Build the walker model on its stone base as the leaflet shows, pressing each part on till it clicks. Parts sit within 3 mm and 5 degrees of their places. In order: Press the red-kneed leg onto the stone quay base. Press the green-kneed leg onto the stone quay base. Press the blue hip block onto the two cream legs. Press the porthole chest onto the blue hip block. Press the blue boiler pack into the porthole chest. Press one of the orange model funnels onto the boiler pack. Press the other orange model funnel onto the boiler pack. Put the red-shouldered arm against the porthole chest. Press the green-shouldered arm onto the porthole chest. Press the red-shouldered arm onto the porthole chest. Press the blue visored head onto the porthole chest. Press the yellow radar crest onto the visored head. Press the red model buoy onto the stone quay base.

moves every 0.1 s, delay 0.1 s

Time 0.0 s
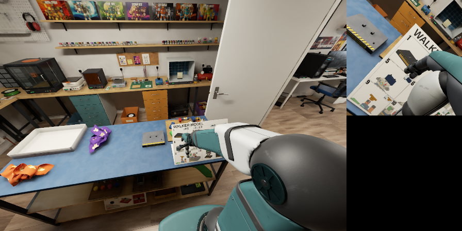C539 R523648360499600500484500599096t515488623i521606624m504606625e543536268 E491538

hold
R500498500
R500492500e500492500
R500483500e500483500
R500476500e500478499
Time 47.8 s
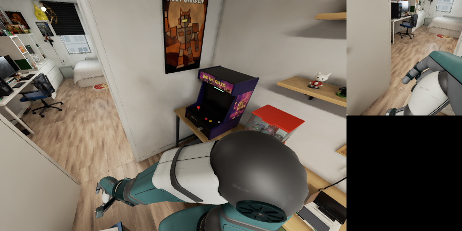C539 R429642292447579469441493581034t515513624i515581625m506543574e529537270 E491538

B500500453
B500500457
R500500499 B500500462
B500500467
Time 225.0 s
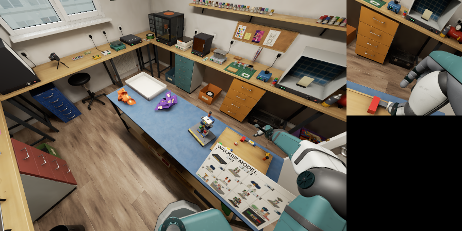C553 R646673345486596525584498555020t515523624i515571625m507543575e588573255 E577552

R541525457505516503500
R539526457506516503500
R535528459505515503500
R531529462505513503500
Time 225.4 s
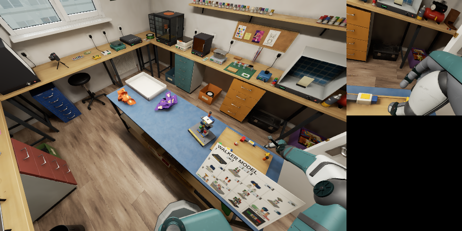C553 R663683329489593535594499533019t515523624i515570625m507543575e596577250 E577552

R525530469503510502500
R517529479502506501500
R509522489501503500500
R504511495
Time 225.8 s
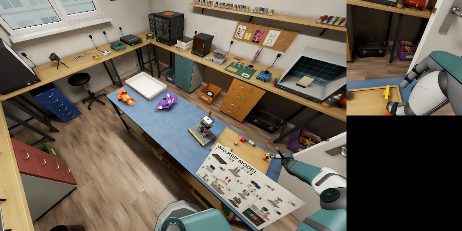C553 R673695317492591541598501519018t515524624i515570625m507543575e604584248 E577552

hold
hold
hold
R500510502
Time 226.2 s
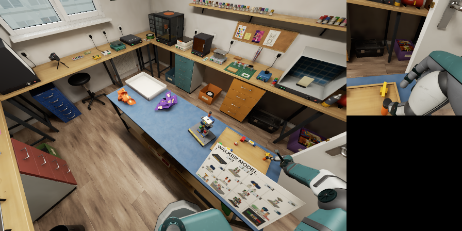C553 R674698316492591542598500518018t515524624i515570625m507543575e605586248 E577552

R500520505500499500500
R499528507
R499528507500499500500
R499524505500499500500
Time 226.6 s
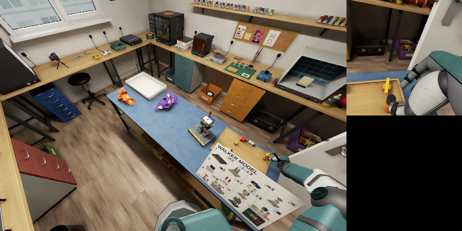C553 R674705317492591541598500519018t515524624i515570625m507543575e606592249 E577552

R499517503
R500509501
R500503500
hold
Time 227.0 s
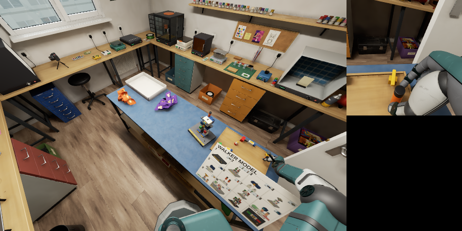C553 R673712319491591541598500520018t515524624i515570625m507543575e607599251 E577552

hold
R500501501
Rt500505500i500496500
hold
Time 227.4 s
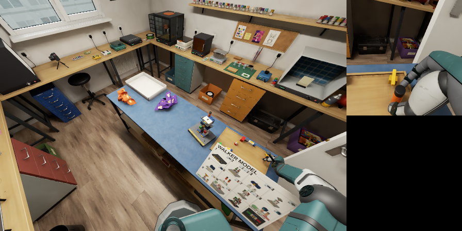C553 R673713319491591541598500520018t515524624i515570625m507543575e607599251 E577552

R500500500i500495500
Rt500504500i500495500
Rt500504500i500495500
Ri500495500
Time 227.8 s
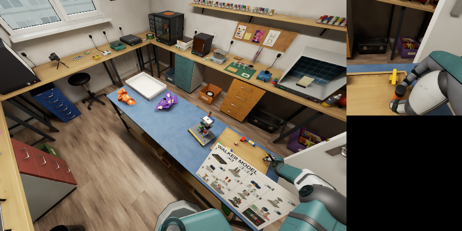C553 R673713319491591541598500520010t516529624i516565626m507543575e607599251 E577552

Rt499504500i500495500
Rt500499500i500499500
Rt500500499i500499499m500500499
Ri500499499m500500498
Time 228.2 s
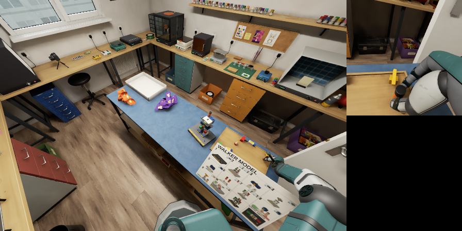C553 R673713319491591541598500520007t515531625i515562626m507543575e607599251 E577552

Rt500503500i500498500
Ri500498500
hold
Rt500504499i500496499
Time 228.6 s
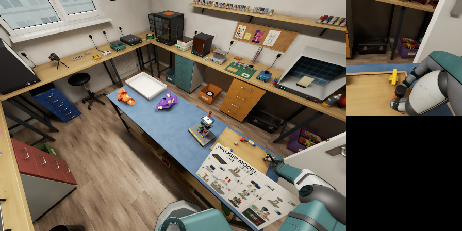C553 R673713319491591541598500520006t515531625i515561626m507543573e607599251 E577552

Rt501506498i501494498m500500498
R500499500m500500497
R500497500i501493498m500500497
R500494500t501506499i501494499m500500497
